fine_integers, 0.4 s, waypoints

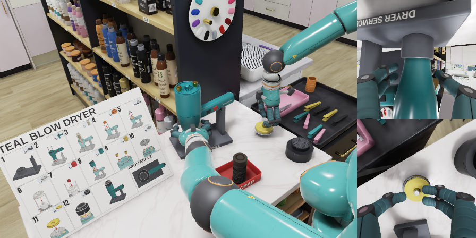R 351 -476 50, 1 0 -100, -60 80 -1, 27, tips 0 -27 129, 12 18 130, -12 18 131. L 571 -312 85, 50 -80 -34, 85 53 1, 74, tips 0 46 145, 12 -45 147, -12 -45 147. Base. Camera 197 410 735, 40 -69 -60, -89 -45 -8
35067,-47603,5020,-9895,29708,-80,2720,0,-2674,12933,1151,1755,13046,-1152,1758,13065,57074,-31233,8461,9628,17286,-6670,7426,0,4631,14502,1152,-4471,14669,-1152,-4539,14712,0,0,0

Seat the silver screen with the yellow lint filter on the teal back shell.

35095,-47606,4476,-10251,29608,-70,1671,0,-1867,12955,1152,1455,13046,-1151,1458,13065,57079,-31234,8460,9627,17287,-6672,7452,0,4655,14501,1152,-4509,14670,-1151,-4501,14712,-19,-11,0
